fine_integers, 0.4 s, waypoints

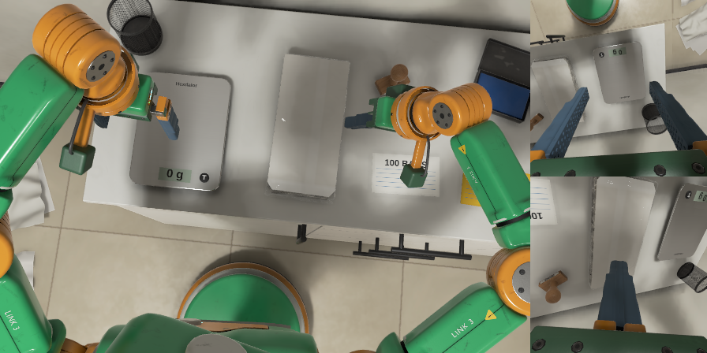R 439 -189 174, 16 38 -91, 2 92 39, 0. L 380 110 323, -3 2 -100, 12 99 2, 80. Camera 218 -58 953, 16 0 -99, 5 -100 0
43864,-18946,17382,785,29255,5937,0,38024,10995,32343,-1905,-31081,-338,8000

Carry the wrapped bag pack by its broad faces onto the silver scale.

44891,-15128,11558,1611,26904,9078,0,38012,10989,32317,-1899,-31062,-335,8000
